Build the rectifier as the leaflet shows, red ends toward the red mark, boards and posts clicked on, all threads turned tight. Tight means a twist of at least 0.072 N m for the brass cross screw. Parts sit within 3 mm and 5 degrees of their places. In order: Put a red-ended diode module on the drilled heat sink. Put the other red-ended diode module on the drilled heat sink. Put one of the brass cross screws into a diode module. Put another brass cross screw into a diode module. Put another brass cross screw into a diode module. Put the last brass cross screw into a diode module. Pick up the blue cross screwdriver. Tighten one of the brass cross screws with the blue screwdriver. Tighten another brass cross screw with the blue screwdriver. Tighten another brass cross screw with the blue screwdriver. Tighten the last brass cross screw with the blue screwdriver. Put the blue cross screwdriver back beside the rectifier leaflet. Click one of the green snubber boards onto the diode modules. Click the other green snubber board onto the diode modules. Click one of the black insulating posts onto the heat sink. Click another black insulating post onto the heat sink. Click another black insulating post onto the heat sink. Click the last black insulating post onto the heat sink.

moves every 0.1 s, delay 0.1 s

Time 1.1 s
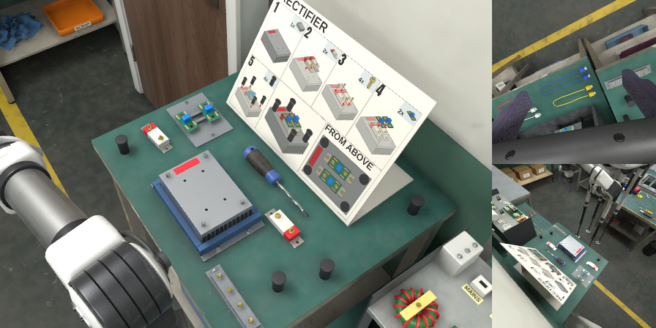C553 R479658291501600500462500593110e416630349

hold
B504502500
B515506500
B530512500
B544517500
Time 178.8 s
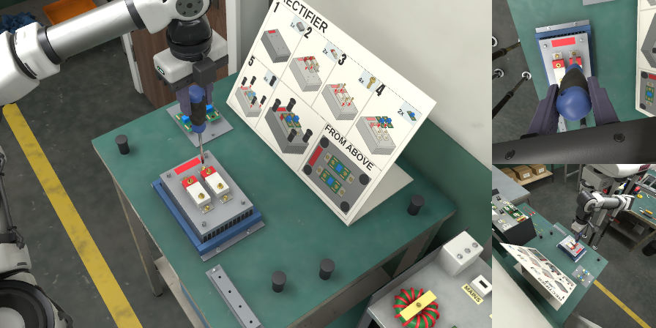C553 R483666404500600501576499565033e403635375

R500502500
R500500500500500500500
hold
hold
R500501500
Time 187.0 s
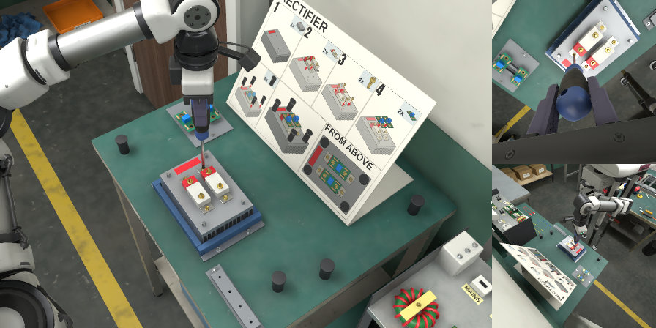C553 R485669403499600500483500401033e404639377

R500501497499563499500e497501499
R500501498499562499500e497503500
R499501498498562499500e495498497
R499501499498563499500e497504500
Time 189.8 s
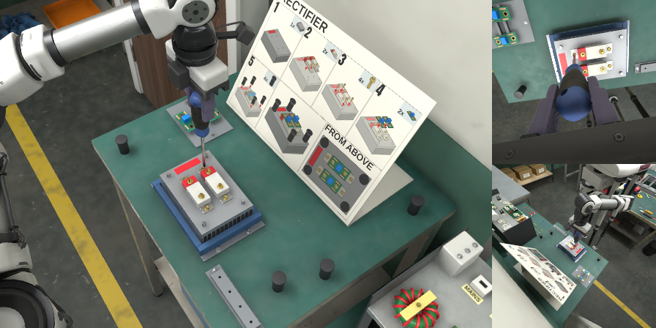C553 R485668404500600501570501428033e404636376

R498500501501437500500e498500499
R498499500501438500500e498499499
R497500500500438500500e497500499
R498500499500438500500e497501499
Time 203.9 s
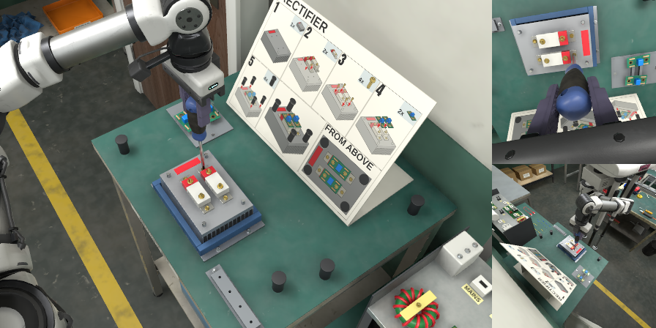C553 R483669403500600501436499577033e402640376

R502499499500440500500e501492497
R503500500500438500500e501497499
R503500500501438500500e502499500
R503500500501438500500e502501501
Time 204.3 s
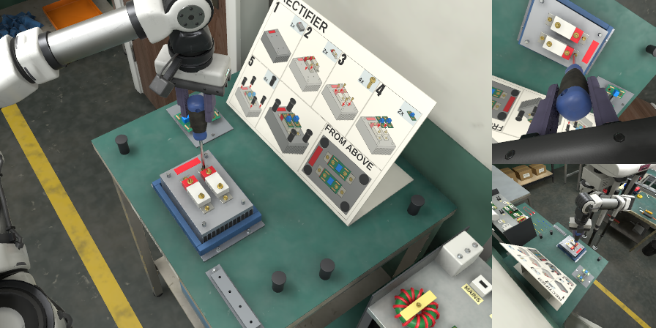C553 R484668402500600500400500504033e402636375

R503499501501437500500e502500501
R502500502501437500500e502500501
R502500502501438500500e502501501
R501500502501438500500e501501501
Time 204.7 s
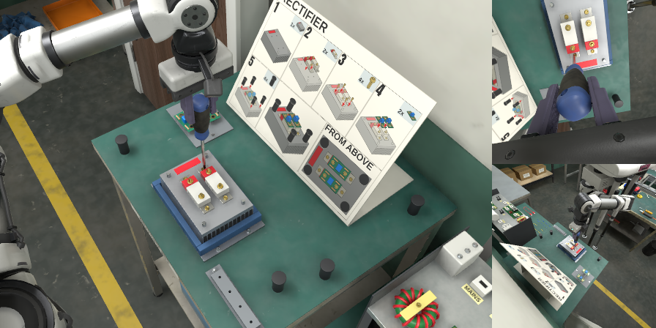C553 R485668402499600501425500434033e403635375

R501499502500438500500e501501501
R500500502500437500500e501499500
R500500503501437500500e500500500
R499500503501437500500e499499499
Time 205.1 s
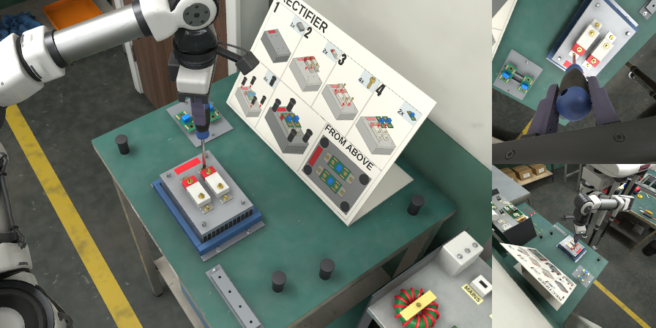C553 R485668403499600500512500401033e404636376

R499500502501438500500e499501500
R498500502501438500500e499500499
R498499502501438500500e499500500
R497499501501437500500e498499499
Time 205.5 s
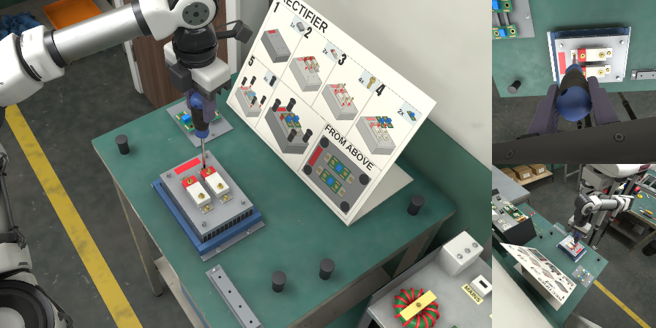C553 R485668404500600500577501436033e404636375

R497500500501437500500e498500499
R497500500501437500500e498502500
R498500500500438500500e498501500
R498500499500442500500e498498499
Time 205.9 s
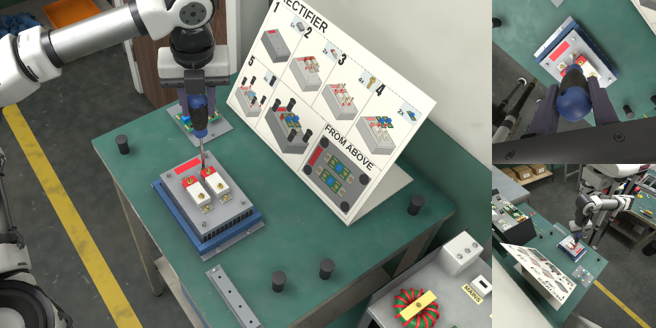C553 R484668404500600501598500518033e403636375

R499503499500462500500
R499505499500484500500
R500505500500497500500
hold
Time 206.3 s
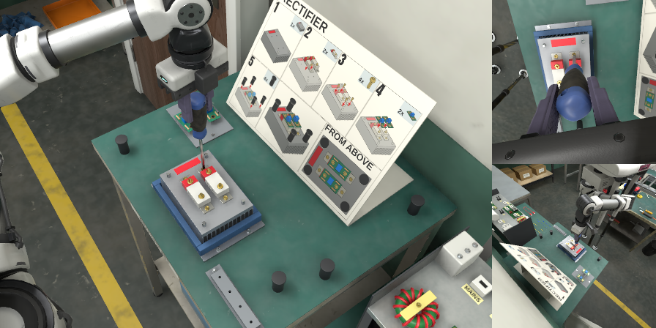C553 R483669404500600500574500567033e402635375

hold
R501502501500524500500
R502502501500548500500
R503502501499562500500e504512506
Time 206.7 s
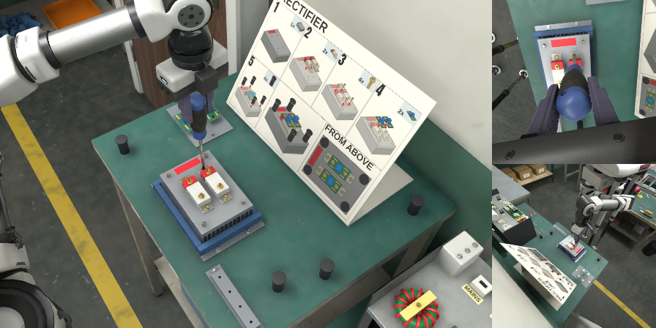C553 R483670404500600500580500560033e402636375

R503502501499563500500e503508504
R503502500499564499500e501504502
R503502500500564499500e502502502
R503502499500564499500e500500500
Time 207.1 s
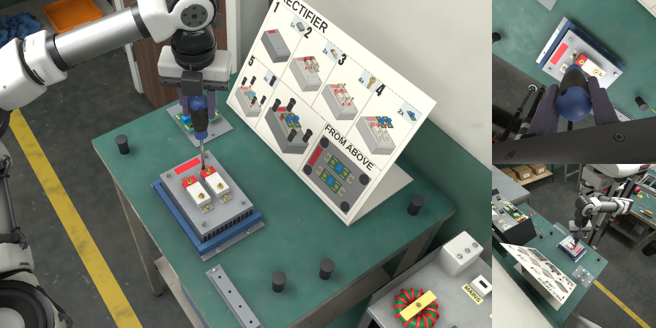C553 R484670404499600500595501469033e404640377

R503502499500561500500e500500500
R503502499499551499500
R502502499499540499500e500505502
R501502499500534499500e498497498
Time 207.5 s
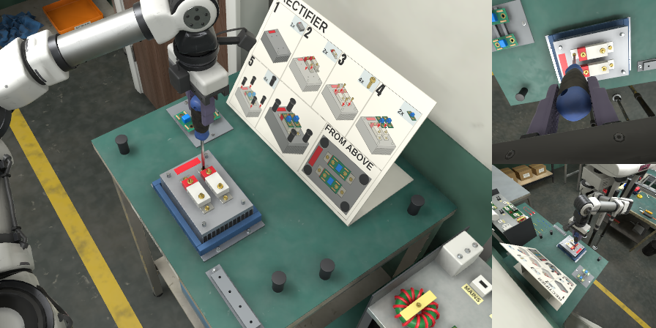C553 R485670404499600500553501415033e404640378

R501502499500532499500
R501502499500532499500e499503501
R502502499499532499500
R501502499499532499500e499501500
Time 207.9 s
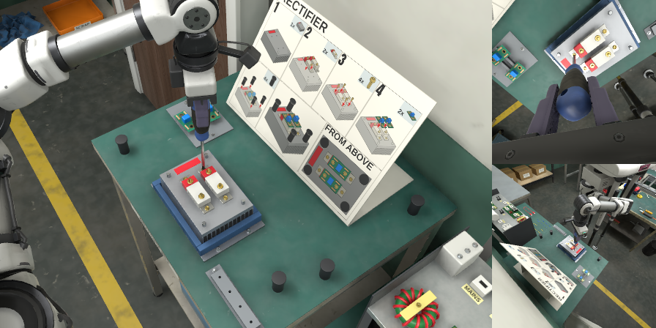C553 R485670403499600501510501401033e404640378

R501502499499531499500e497496497
R501502499500525499500
R501502499500517499500
R500500501500494500500
